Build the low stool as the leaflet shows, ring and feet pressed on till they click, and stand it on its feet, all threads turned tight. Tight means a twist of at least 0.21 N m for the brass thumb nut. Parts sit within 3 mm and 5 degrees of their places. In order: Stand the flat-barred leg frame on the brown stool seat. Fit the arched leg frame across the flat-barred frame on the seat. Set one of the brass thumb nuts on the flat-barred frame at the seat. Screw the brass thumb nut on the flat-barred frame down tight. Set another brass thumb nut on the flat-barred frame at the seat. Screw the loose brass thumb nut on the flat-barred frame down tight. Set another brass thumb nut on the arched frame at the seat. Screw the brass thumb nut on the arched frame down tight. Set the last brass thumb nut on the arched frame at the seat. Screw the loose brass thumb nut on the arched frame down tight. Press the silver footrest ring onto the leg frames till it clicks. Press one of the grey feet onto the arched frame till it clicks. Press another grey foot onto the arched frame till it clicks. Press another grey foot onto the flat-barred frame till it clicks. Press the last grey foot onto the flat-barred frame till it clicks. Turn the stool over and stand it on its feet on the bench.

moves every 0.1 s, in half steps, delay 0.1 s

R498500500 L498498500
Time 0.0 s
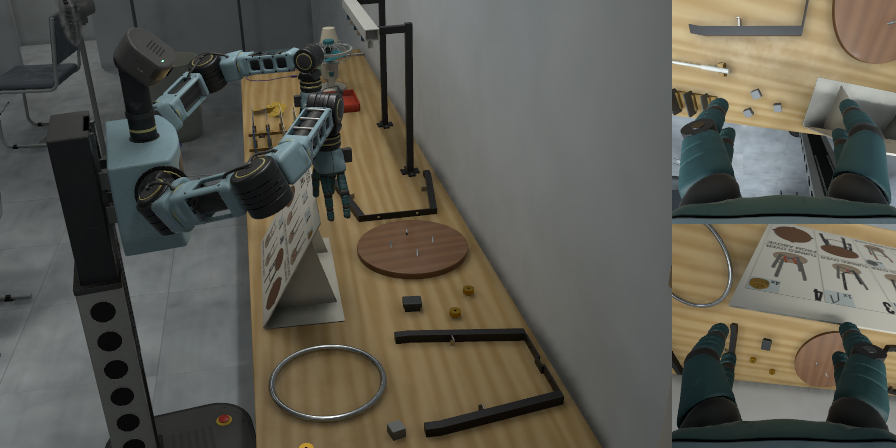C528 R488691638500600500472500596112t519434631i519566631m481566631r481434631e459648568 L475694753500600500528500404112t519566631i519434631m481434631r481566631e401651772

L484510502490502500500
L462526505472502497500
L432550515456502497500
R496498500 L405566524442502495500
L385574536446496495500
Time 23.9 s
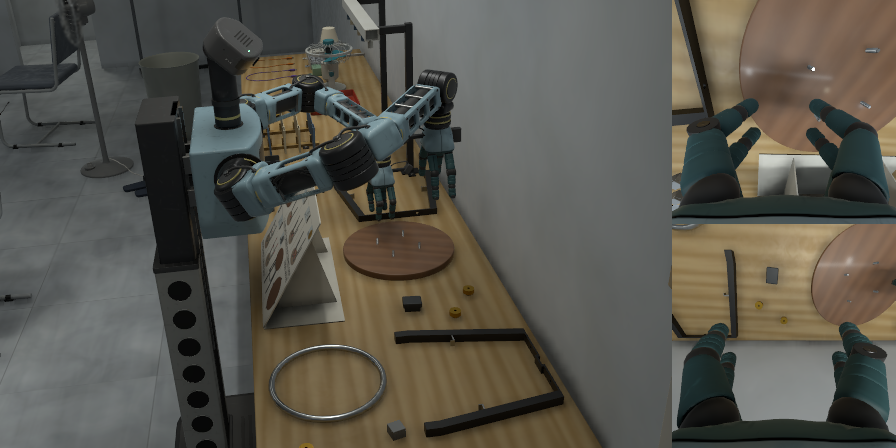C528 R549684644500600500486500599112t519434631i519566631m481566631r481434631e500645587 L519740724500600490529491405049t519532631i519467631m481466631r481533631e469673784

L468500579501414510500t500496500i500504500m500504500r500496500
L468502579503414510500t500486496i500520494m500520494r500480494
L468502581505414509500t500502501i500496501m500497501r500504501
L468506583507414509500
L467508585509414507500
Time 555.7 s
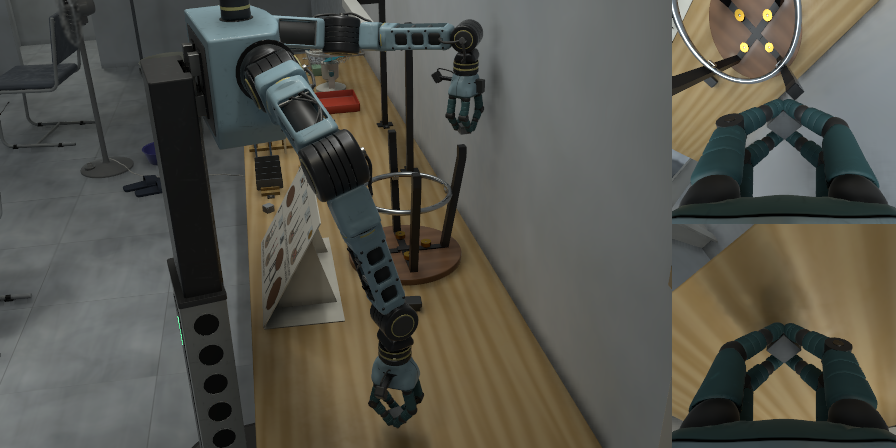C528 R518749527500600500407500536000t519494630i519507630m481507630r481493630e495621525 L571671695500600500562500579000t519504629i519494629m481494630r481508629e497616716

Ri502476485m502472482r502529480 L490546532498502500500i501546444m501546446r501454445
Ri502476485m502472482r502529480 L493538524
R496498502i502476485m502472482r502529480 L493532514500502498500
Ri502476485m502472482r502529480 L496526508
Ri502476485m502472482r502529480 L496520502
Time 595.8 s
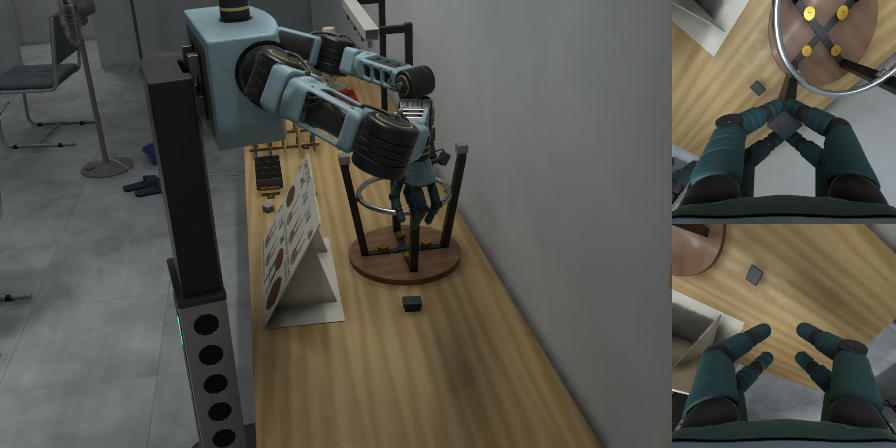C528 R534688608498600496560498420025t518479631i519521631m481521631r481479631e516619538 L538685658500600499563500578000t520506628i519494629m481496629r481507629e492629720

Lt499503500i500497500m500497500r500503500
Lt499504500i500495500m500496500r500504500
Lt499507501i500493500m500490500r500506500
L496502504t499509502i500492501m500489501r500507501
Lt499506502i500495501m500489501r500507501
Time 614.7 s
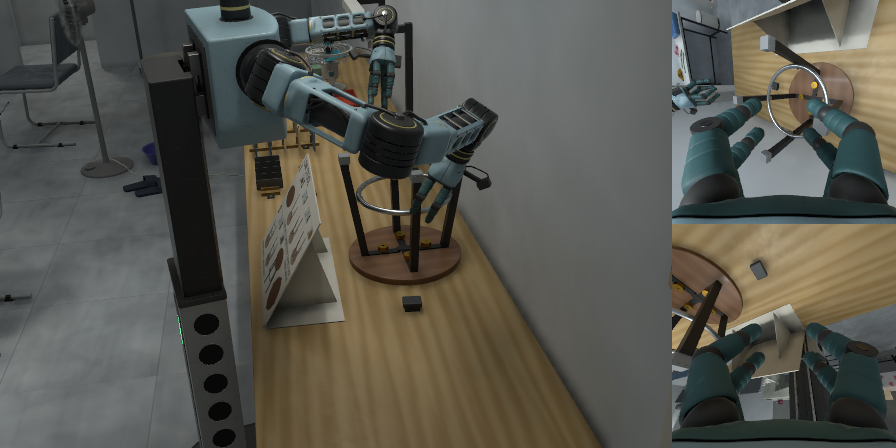C528 R540683611458590516464500407045t518469631i519531631m481531631r481469631e518620541 L521661731488574433485565574046t519531631i519469631m481469631r481531631e450624762

R516488503486572541500 L492490494450448541500
R514488503484570543500 L494494492450448541500
R514488503483568545500 L494496492450448541500
R514488503481568547500 L496498492452446541500
R516488503481566547500 L496500492452446541500
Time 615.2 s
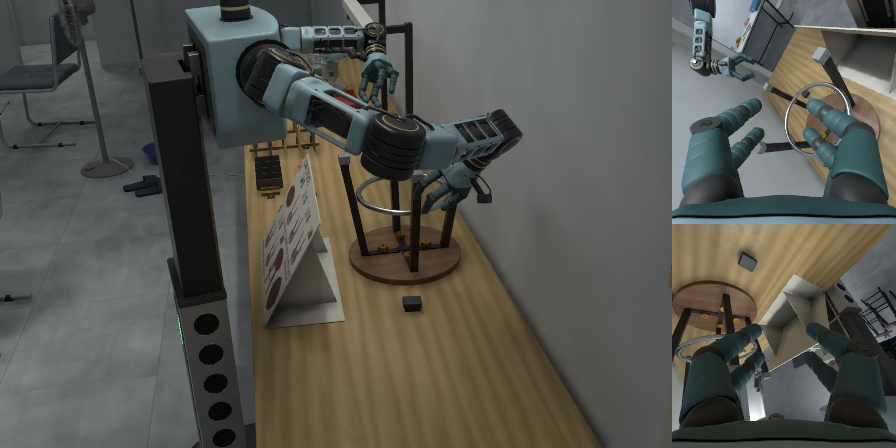C528 R543680612444576533426472439045t518469631i519531631m481531631r481469631e519621543 L520658729503541409440574531046t519531631i519469631m481469631r481531631e444627762

R516488503479566549500 L498502492452446541500
R514488503479564549500 L498502492452446543500
R514488503479562551500e502502504 L500504492452446543500
R514488501479562553500e504500504 L502504492454444544500
R514488501479560555500 L502504494454444544500
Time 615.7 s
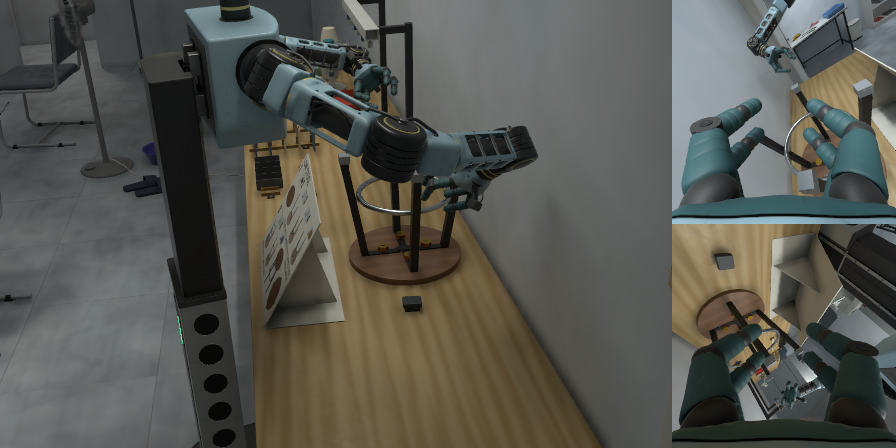C528 R546677613439562550423439481045t518469631i519531631m481531631r481469631e519623543 L521658727530514406418554482046t519531631i519469631m481469631r481531631e433628763

R514490501479560557500 L504502494456444544500
R514490503479558559500 L504502496456444542500
R514490503479556559500 L506502496456444542500
R512488503481554561500 L506502496460446538500
R512488503481554563500 L504500498466454532500
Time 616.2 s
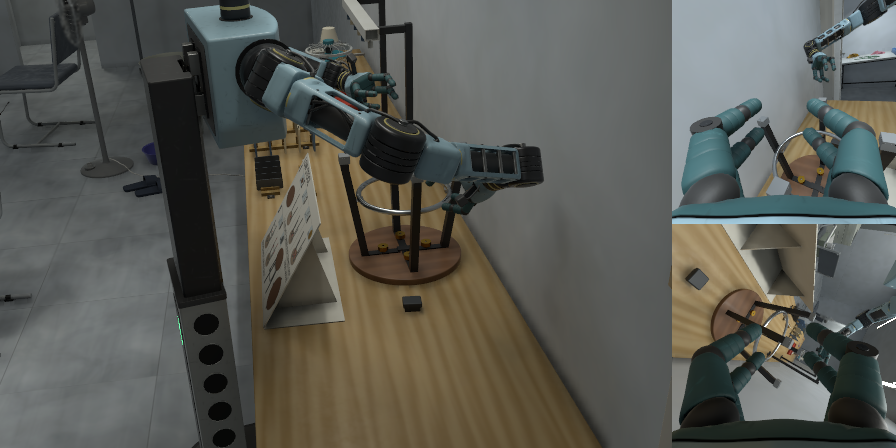C528 R550675614441546566454413519045t518469631i519531631m481531631r481469631e519623543 L523658726562501422423518439046t519531631i519469631m481469631r481531631e422623764

R512488503483552563500 L502500498477468521500
R512490503482552565500
R512488503484550565500
R514488503486548567500
R512488503488546569500 L498498500500500500500
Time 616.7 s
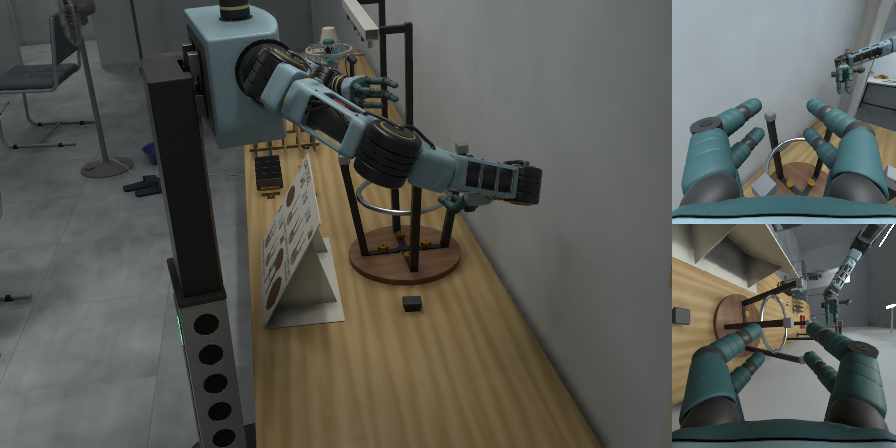C528 R553672615451531581505408538045t518469631i519531631m481531631r481469631e517624541 L524658727575500434434500425046t519531631i519469631m481469631r481531631e418618765

R512488503488546571500
R510488505490544572500
R510488503492542572500
R512488503494542572500
R512488505496540574500
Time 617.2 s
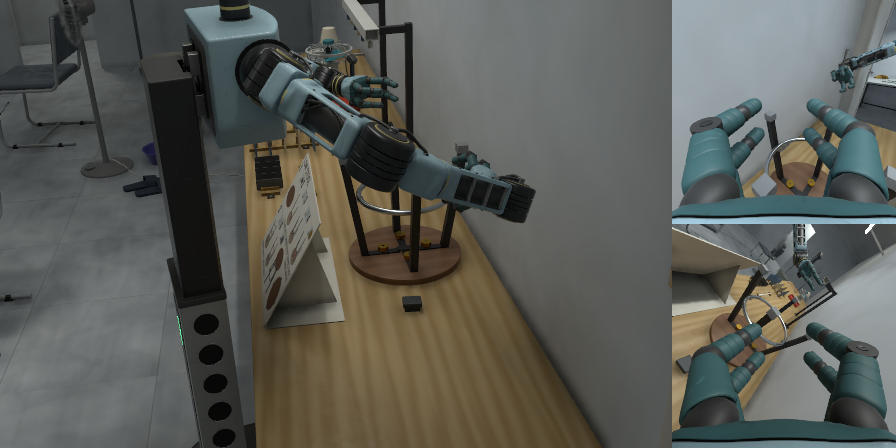C528 R556670616466516593559427534045t518469631i519531631m481531631r481469631e513624538 L524658727575500434434500425046t519531631i519469631m481469631r481531631e418618765

R512488505498540574500
R510488505500538576500
R512488503502538576500
R510488503504536574500
R510490503506534568500
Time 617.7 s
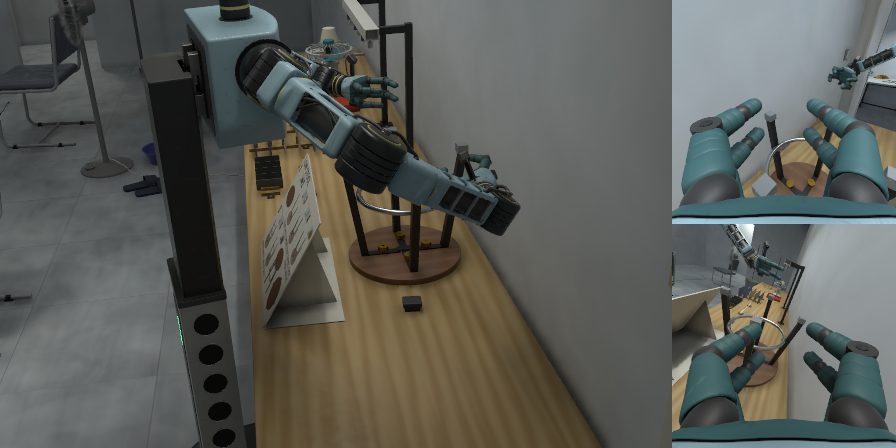C528 R559667618487505599594469514045t518469631i519531631m481531631r481469631e509623534 L524658727575500434434500425046t519531631i519469631m481469631r481531631e418618765

R508490504507528558500
R504494502504520540500
R502496502503510522500
hold
hold
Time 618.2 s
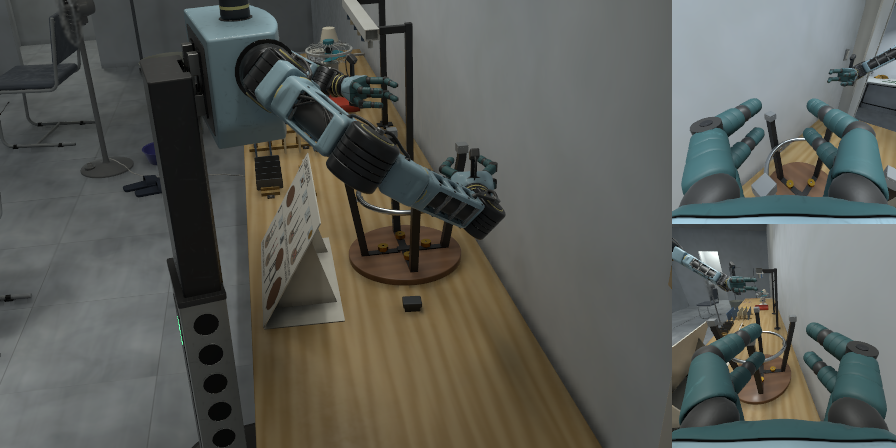C528 R561666618502500600600500498045t518469631i519531631m481531631r481469631e506621532 L524658727575500434434500425046t519531631i519469631m481469631r481531631e418618765

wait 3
R496498498
hold
hold
R498498498
hold
hold
B499504498
B497513494
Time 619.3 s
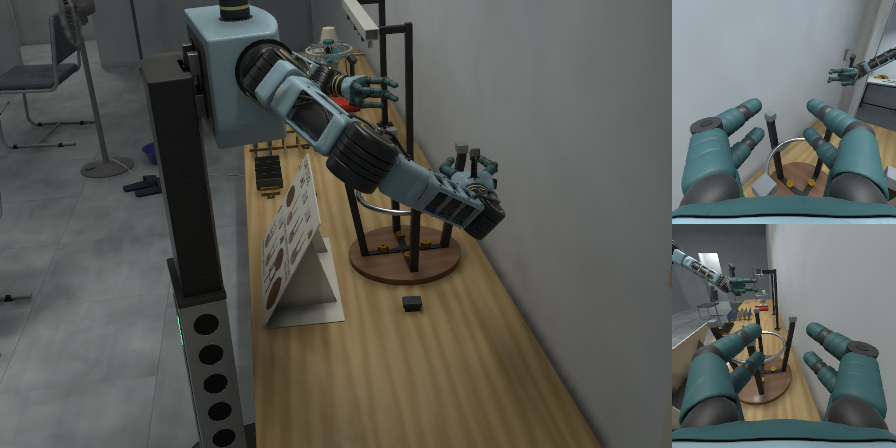C528 R561666618502500600600501498045t518469631i519531631m481531631r481469631e506621531 L524658727575500434434500425046t519531631i519469631m481469631r481531631e418618765

B495527487
B493539480
B491549475
B490555472
B490557471
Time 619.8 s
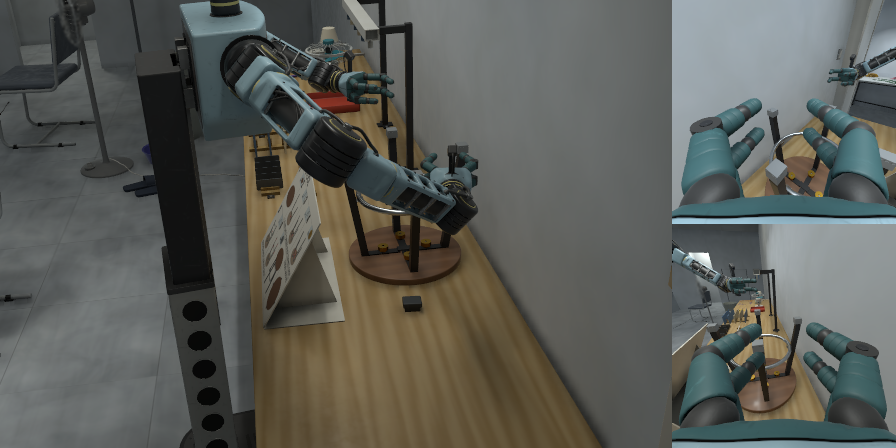C528 R551666626508500600600501492045t518469631i519531631m481531631r481469631e493621541 L521658737571500429429500429046t519531631i519469631m481469631r481531631e417618779

B491553472
B492546476
B493536481
B495524488
B498510495
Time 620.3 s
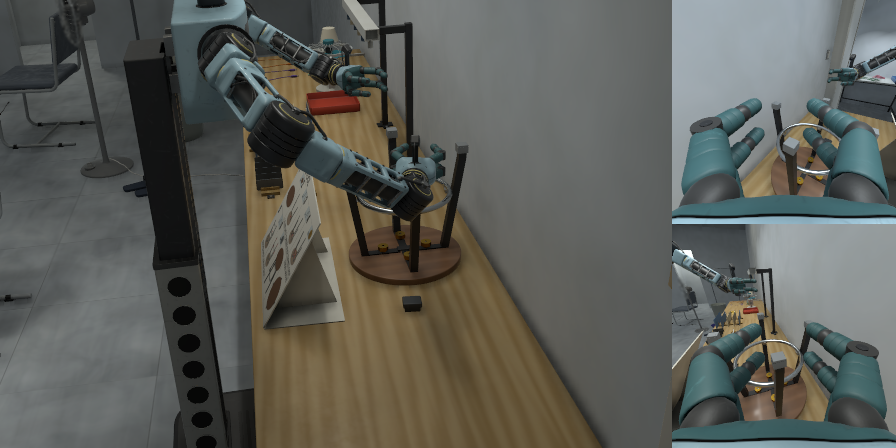C528 R538665639517500599599501483045t518469631i519531631m481531631r481469631e472621560 L518658752564499423423500436046t519531631i519469631m481469631r481531631e418618803

hold
hold
hold
hold
hold
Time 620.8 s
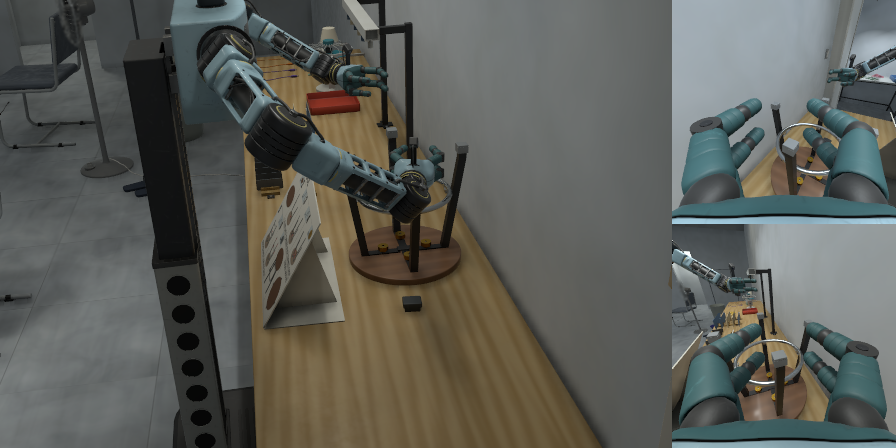C528 R538666638517500599599501483045t518469631i519531631m481531631r481469631e470621562 L518658751564500423423500436046t519531631i519469631m481469631r481531631e419618806

hold
R496504502 L496504502
R500514498e502514502 L500512498e502516500
R500526496e502526500 L500524496e500528500
R500536498e500540500 L498536498e500540500
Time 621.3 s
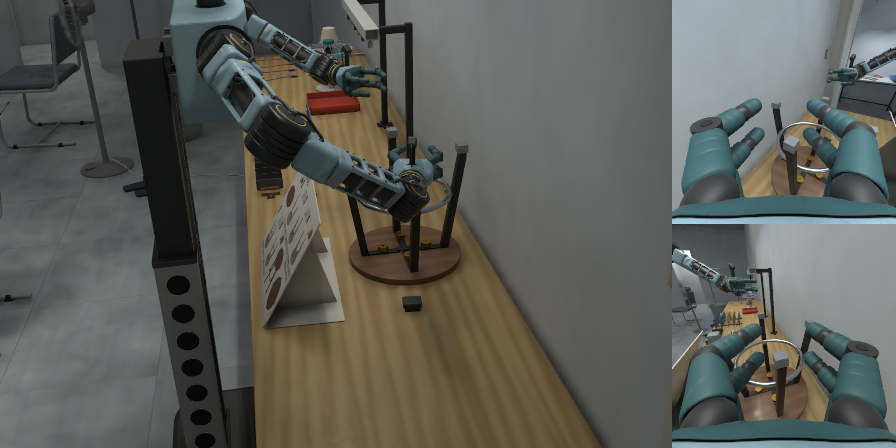C528 R537667639517500599599501483045t518469631i519531631m481531631r481469631e470622562 L518659752564500423423500436046t519531631i519469631m481469631r481531631e419619806

R498546500e500550500 L498548500e500550500
R496558500e502558502 L496558500e502560498
R496566500e504564504 L496566500e502566498
R498566500e502564504 L498566500e502566498
R498558500e502558502 L498558498e502560500
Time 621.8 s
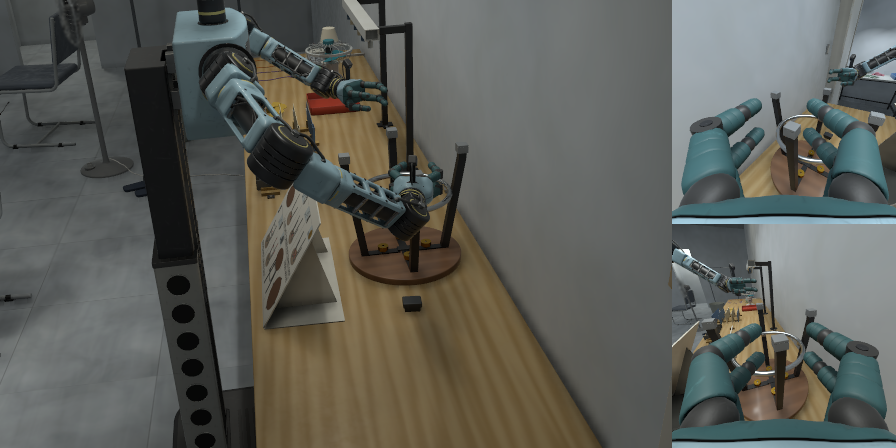C528 R537678639517500599599501483045t518469631i519531631m481531631r481469631e470631562 L518670752564500423423500436046t519531631i519469631m481469631r481531631e419628805

R498558500e502558502 L498558498e502560500
R498556500e502558502 L498556498e500558500
R498556498e500558500 L498554500e500558500
R498556500e500558500 L498556500e500558500
R498556500e500560500 L498558500e500560500
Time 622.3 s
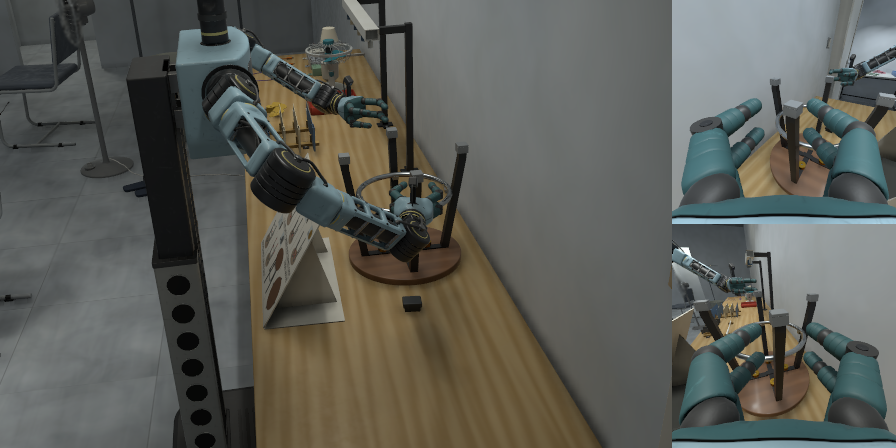C528 R537690639517500599599501483045t518469631i519531631m481531631r481469631e470643562 L518682751564500423423500436046t519531631i519469631m481469631r481531631e419640805

R498558500e500560500 L498558500e500560500
R498560498e500560500 L498558500e500562500
R498560498e500562500 L498558500e500562500
R498560500e500562500 L498560498e500562500
R498558500e500562500 L498560498e500562500
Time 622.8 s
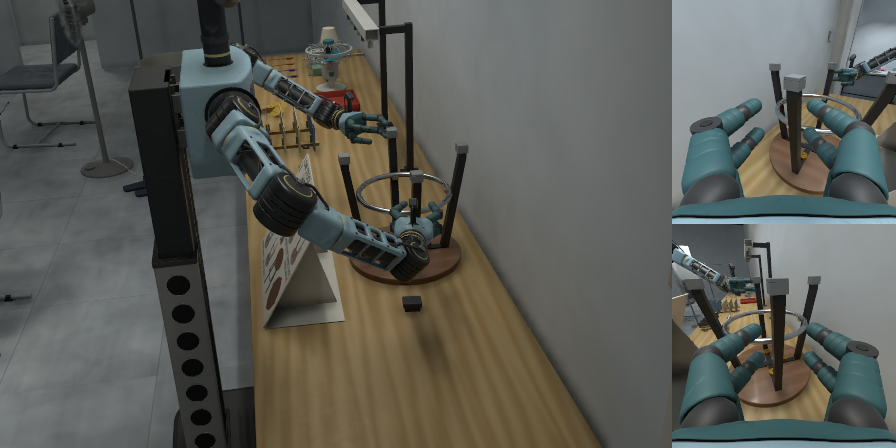C528 R537702638517500599599501483045t518469631i519531631m481531631r481469631e470655562 L518694752564500423423500436046t519531631i519469631m481469631r481531631e419652805

R498560500e500562502 L498560500e500562500
R498558500e502558502 L498558500e500560500
R498556500e500556500 L496556500e500558500
R498556500e500558500 L496556500e500558500
R498556500e500560500 L498556500e500560500
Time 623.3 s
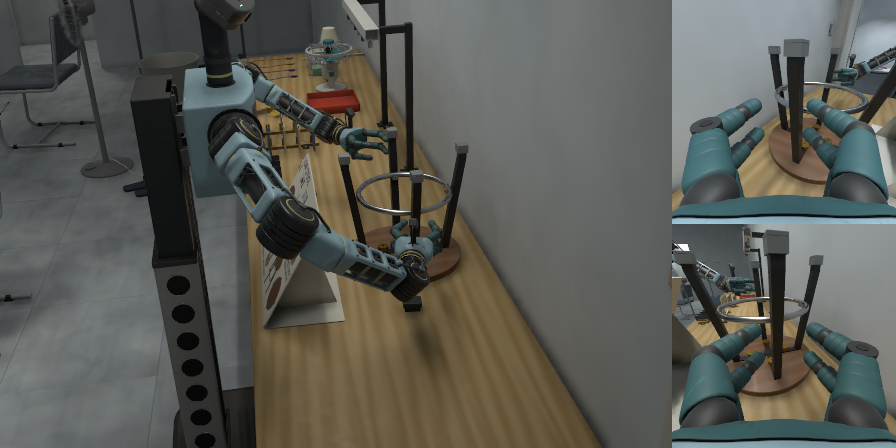C528 R537713639517500599599501483045t518469631i519531631m481531631r481469631e470667562 L518706751564500423423500436046t519531631i519469631m481469631r481531631e419664805

R498558498e500560500 L498558500e502560500
R498556500e500558500 L498556498e500560500
R498550500e500556498 L498552498e500556500
R498542500e498550496 L498542500e498548502
R498530498e498538498 L498530500
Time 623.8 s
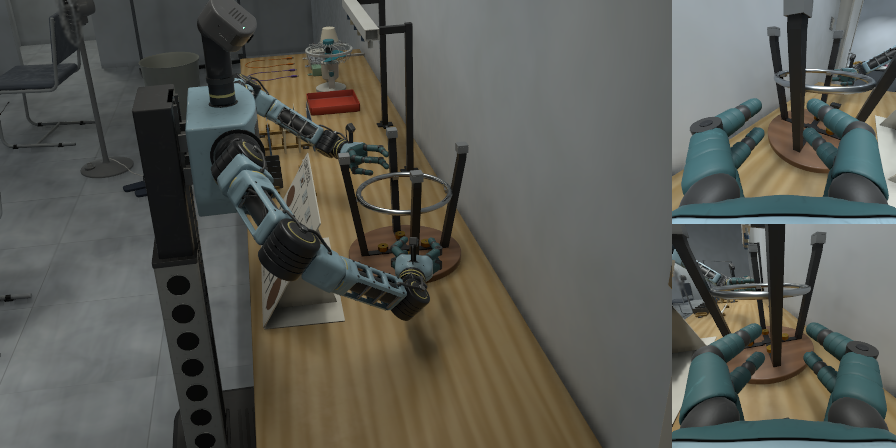C528 R537725639517500599599501483045t518469631i519531631m481531631r481469631e470678562 L518717751564500423423500436046t519531631i519469631m481469631r481531631e419676805

R498518498 L498518500
hold
hold
hold
hold
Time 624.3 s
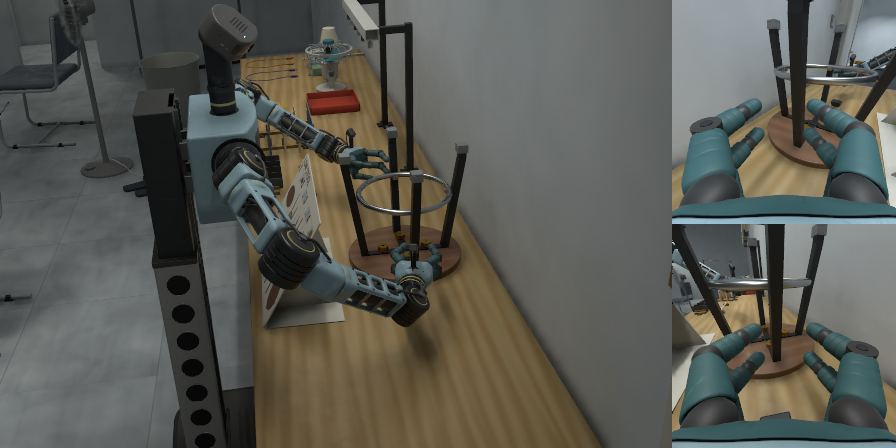C528 R537728639517500599599501483045t518469631i519531631m481531631r481469631e470683562 L518720751564500423423500436046t519531631i519469631m481469631r481531631e419680806

R499506510500494500500 L503508494500510500500
R502514522500486500500 L511518485500520500500
R504524536500478500500 L518530478500530500500
R506530544500472500500 L523540473500536500500
R507532548500470498500 L525544469500540500500
R505532550500470498500 L527546467500542500500
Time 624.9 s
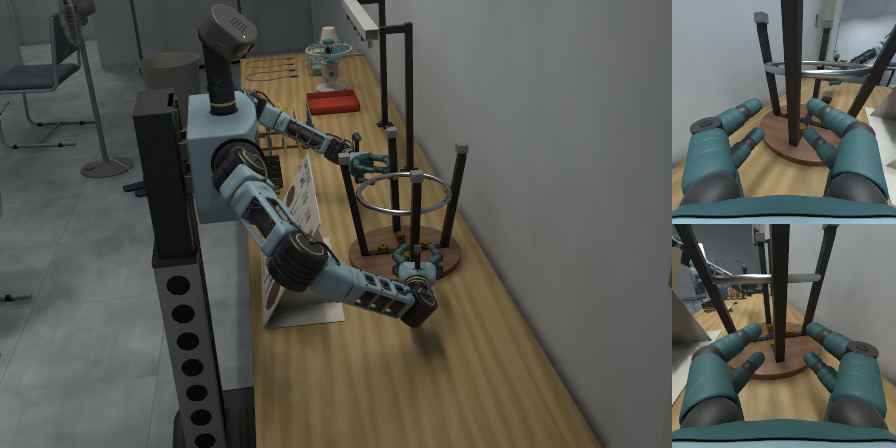C528 R538731643507500600600501493045t518469631i519531631m481531631r481469631e475687566 L520724749553499415415500447046t519531631i519469631m481469631r481531631e424688803

R503528550498472498500 L527546465502542502500
R501524550498476500500 L526546463502542502500
R499518546498484500500 L526542459502542502500
R496510545500490500500 L524538455502538500500
R494504541 L519528450502528500500
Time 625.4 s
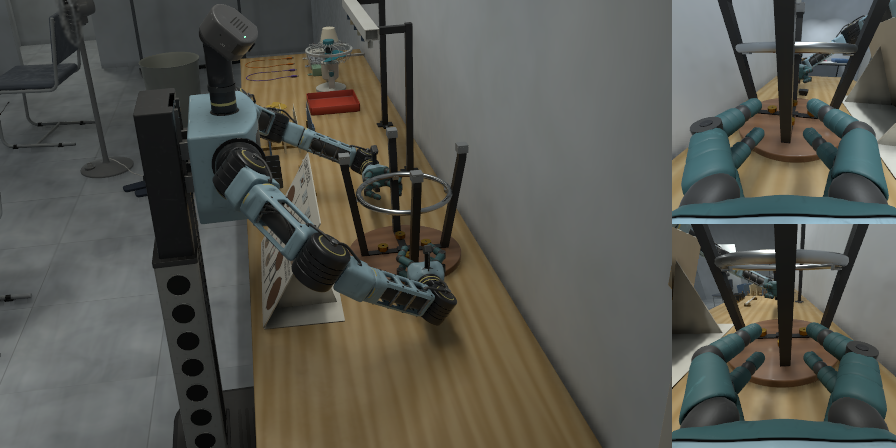C528 R539736653489500599599500511045t518469631i519531631m481531631r481469631e484694576 L525733742527499404404500473046t519531631i519469631m481469631r481531631e441701794

R494502537 L513518446502518500500
R492500537 L509506447
R492500537t500504500i500495500m500495500r500505500 L505502449t500495500i500505500m500505500r500495500
R493498535 L503500453
R495498529t500504500i500495500r500505500 L504500461t500495500i500505500m500505500r500495500
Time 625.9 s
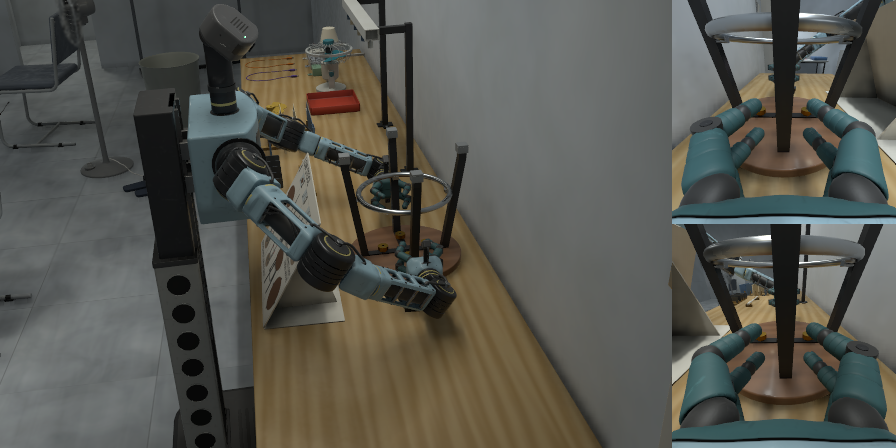C528 R538737661487500599599500513044t518470631i519530631m481530631r481470631e486696579 L528737731513500401401500487045t519530631i519470631m481470631r481530631e451705787

R496498519t500504500i500495500m500495500r500505500 L501498474t500495500i500505500m500505500r500495500
Rt500504500i500493499m500493499r500507499 Lt500489497i500516496m500516496r500484496
Rt500518495i500473490m500472490r500527490 Lt500498500i500503500m500503500r500497500
Rt500505499i500492498m500492498r500508498 Lt500489497i500517495m500516495r500483495
R498500500t500517494i500475489m500475489r500525489 Lt500498501i500501501m500501501r500498501
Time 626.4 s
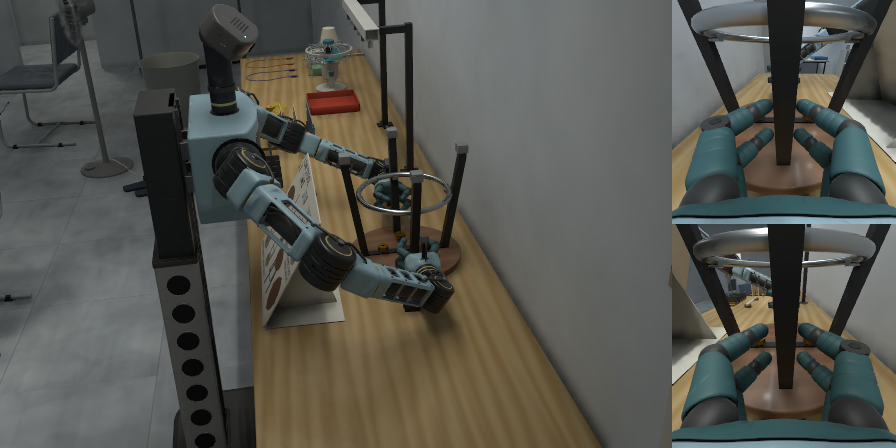C528 R537737665487500599599500513024t518479630i519519630m481519630r481482630e487696580 L529737726513500401401500487021t519520630i519482630m481482630r481518630e452705786

Rt500526486i500459471m500460471r500540472 Lt500497501i500502501m500502501r500501501
Rt500534475i500451453m500451453r500548453 Lt500493498i500513496m500512496r500486495
Rt500533477r500547454 Lt500476487i500537477m500536477r500463476
Lt500464474i500549453m500549454r500450453
Rt501531478 Lt500464472i500549448m500549450r500450449
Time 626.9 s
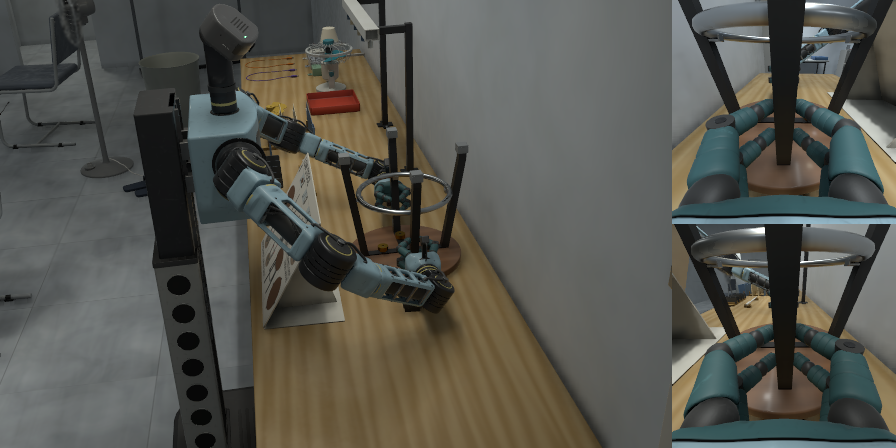C528 R537737665487500599599500513012t518486628i519515629m481515629r481486628e487696580 L529737726513500401401500487014t519515630i519485630m481485630r481515630e452705786

Lt499465473i500549449r500451450
Lt499465474
hold
L498500500
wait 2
R496496498500498500500 L498496500
R496490498 L498490500
R496478498 L498476500500502498500
R496460498 L498458500
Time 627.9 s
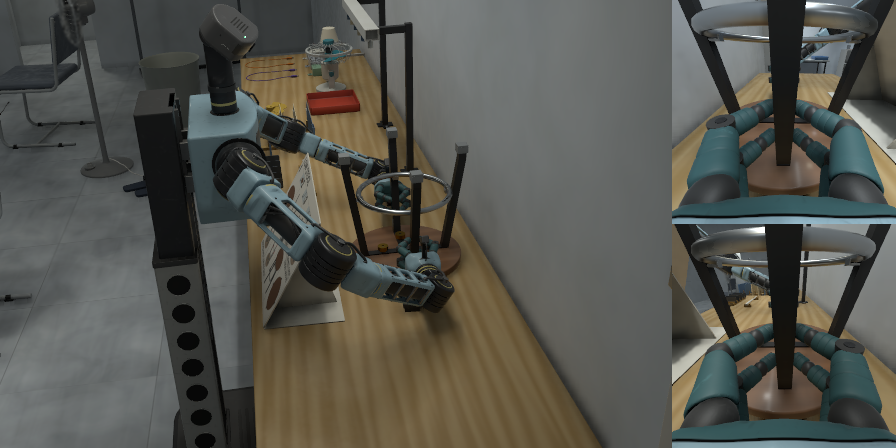C528 R537737665487500599599500513012t519486628i519515629m481515629r481486628e487696580 L529737726514500401401500486012t518514629i519486630m481486629r481514629e452705787

R496432498504498496500 L498432498499502494500
R494408499503498492500 L494410499499500490500
R494384499503498486500 L494384499500500484500
R494370499504498479500 L494368501502500478500
R496362498505498473500 L496362500501502474500
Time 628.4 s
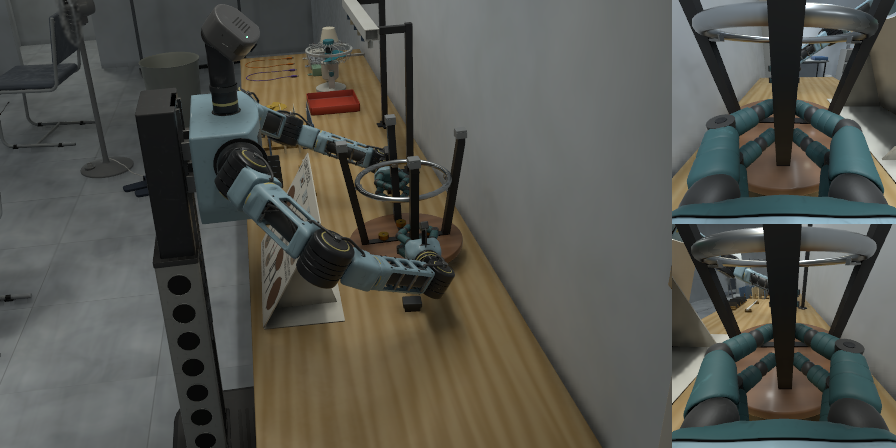C528 R537725665487500599599497513012t519486628i519515629m481515629r481486628e485691575 L529726726513500401401503487012t518514629i519486630m481486629r481514629e449701791

R496364498505498471500 L496364500501502472500t501465475
R496368498505498469500 L496370500503502468500
R494370499505498467500 L494370501503500466500
R494372499507498465500 L494370501504500463500
R494370499506498461500 L494370501504500461500
